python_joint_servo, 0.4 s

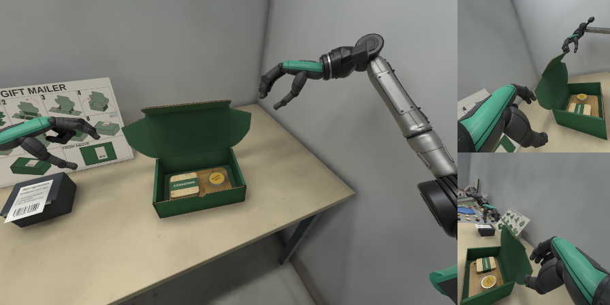R joints 54 47 -21 85 105 -76 -24, 547 -208 282, -2 53 -85, 62 67 41, 32, tips 15 23 125, 21 70 125, 4 70 125, -13 71 122, -27 72 109. L joints 23 43 8 95 99 -76 -31, 506 281 204, 11 -57 -81, -69 55 -48, 71, tips 15 -4 124, 24 -89 126, 6 -90 126, -10 -40 66, -21 -39 59. Torso joints 293. Base. Head -10 38. Camera 118 -15 504, 72 -14 -68, -17 -99 1
right.servo_j([0.940, 0.825, -0.373, 1.490, 1.835, -1.327, -0.425])
right.gripper.move(0.032)
right.move_thumb(0.015, 0.023, 0.125)
right.move_index(0.021, 0.070, 0.125)
right.move_middle(0.004, 0.070, 0.125)
right.move_ring(-0.013, 0.071, 0.122)
right.move_little(-0.027, 0.072, 0.109)
left.servo_j([0.393, 0.758, 0.145, 1.664, 1.733, -1.328, -0.549])
left.gripper.move(0.071)
left.move_thumb(0.015, -0.004, 0.124)
left.move_index(0.024, -0.089, 0.126)
left.move_middle(0.006, -0.090, 0.126)
left.move_ring(-0.010, -0.040, 0.066)
left.move_little(-0.021, -0.039, 0.059)
torso.move(0.293)
base.move(0.000, 0.000, 0.000)
head.move(-0.173, 0.669)

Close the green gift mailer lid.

right.servo_j([0.920, 0.779, -0.384, 1.385, 1.870, -1.297, -0.235])
right.move_thumb(0.015, 0.023, 0.124)
left.servo_j([0.462, 0.723, 0.078, 1.573, 1.745, -1.305, -0.296])
left.move_thumb(0.016, -0.004, 0.124)
left.move_index(0.024, -0.090, 0.126)
left.move_ring(-0.010, -0.040, 0.065)
left.move_little(-0.021, -0.039, 0.060)
head.move(-0.175, 0.669)
